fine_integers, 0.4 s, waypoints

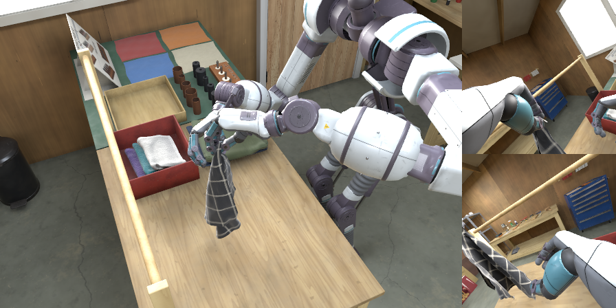R 642 101 278, 10 87 -48, 99 -10 2, 37, tips 22 29 153, 30 86 154, 6 86 155. L 659 248 476, 45 -24 -86, -76 39 -51, 0, tips 18 -48 154, 26 -64 155, 5 -60 154. Base. Camera 868 1005 1221, -22 -67 -71, -94 35 -4
64210,10053,27848,-16536,-15137,-10040,3658,2154,2930,15343,2992,8625,15436,593,8632,15470,65938,24826,47621,-14513,23865,-6672,0,1819,-4754,15353,2577,-6351,15485,493,-6003,15437,0,0,0

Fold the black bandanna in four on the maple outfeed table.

63171,12536,27987,-17294,-13770,-11075,3641,2172,2938,15345,2981,8658,15444,597,8655,15493,67201,25319,47716,-16286,22234,-6288,0,2386,-7589,14238,2888,-4319,14636,636,-5205,14986,-4,4,3
